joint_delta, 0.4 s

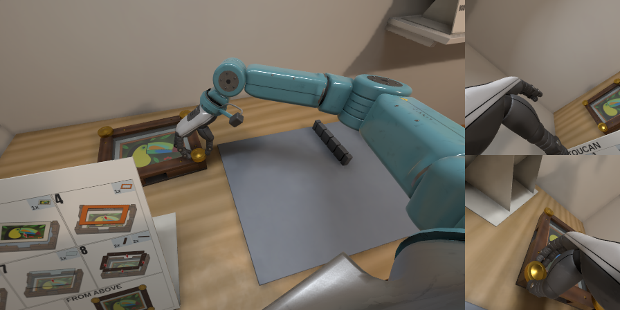R joints 87 42 -76 96 91 -62 -17, 537 -116 65, -7 -1 -100, 38 93 -4, 36, tips 16 20 124, 24 71 125, 7 71 125. L joints 22 139 51 116 117 -72 59, 387 190 483, 31 0 -95, -95 0 -31, 96, tips 15 12 123, 21 -106 124, 4 -106 125. Torso joints 209. Base. Head -28 49. Camera 179 -37 459, 58 -31 -75, -47 -88 0

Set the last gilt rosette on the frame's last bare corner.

R498500500499499502499502t500498500i500502500m500502500 B500500500
